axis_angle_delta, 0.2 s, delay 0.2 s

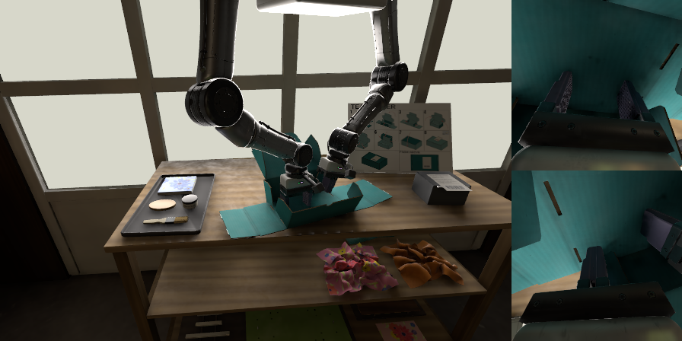R -31 -62 37, 4 25 -97, 17 95 26, 0. L -27 71 16, -7 1 -100, 18 98 0, 70. Base. Camera -580 548 480, 78 -46 -43, -51 -86 -2

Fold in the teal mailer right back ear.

right position: -2.2 -5.6 0.6; gripper: 0.0
left position: 0.0 0.1 -0.8; rotation: 0.50 0.87 0.01 0.7; gripper: 7.0
base: 0.0 0.0 0.0
